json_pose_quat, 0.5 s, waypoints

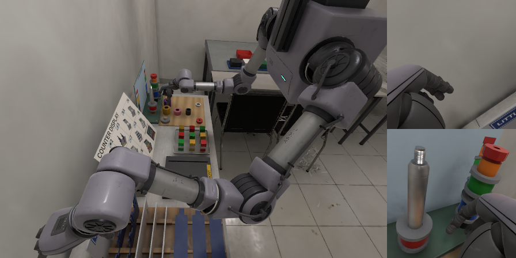R 513 -428 922, 26 23 -94, 62 -78 -2, 40, tips 15 8 124, 24 83 126, 5 44 65, -12 42 59, -28 40 53. L 615 441 1146, 0 -2 -100, -100 1 0, 96, tips 15 12 123, 26 -105 124, 5 -106 125, -16 -106 122, -40 -102 103. Base. Camera 402 605 1633, -7 -73 -68, -100 3 7
{"right": {"position": [0.513, -0.428, 0.922], "rotation": [0.069, -0.930, -0.323, -0.161], "gripper": 0.040, "thumb": [0.015, 0.008, 0.124], "index": [0.024, 0.083, 0.126], "middle": [0.005, 0.044, 0.065], "ring": [-0.012, 0.042, 0.059], "little": [-0.028, 0.040, 0.053]}, "left": {"position": [0.615, 0.441, 1.146], "rotation": [0.008, 0.704, -0.710, 0.010], "gripper": 0.096, "thumb": [0.015, 0.012, 0.123], "index": [0.026, -0.105, 0.124], "middle": [0.005, -0.106, 0.125], "ring": [-0.016, -0.106, 0.122], "little": [-0.040, -0.102, 0.103]}, "base": [0.000, 0.000, 0.000]}

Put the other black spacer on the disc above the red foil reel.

{"right": {"position": [0.360, -0.422, 0.888], "rotation": [0.070, -0.930, -0.323, -0.161], "gripper": 0.043, "thumb": [0.015, 0.006, 0.124], "index": [0.024, 0.085, 0.126], "middle": [0.005, 0.044, 0.074], "ring": [-0.012, 0.040, 0.065], "little": [-0.027, 0.038, 0.058]}, "left": {"rotation": [0.007, 0.704, -0.710, 0.010]}}
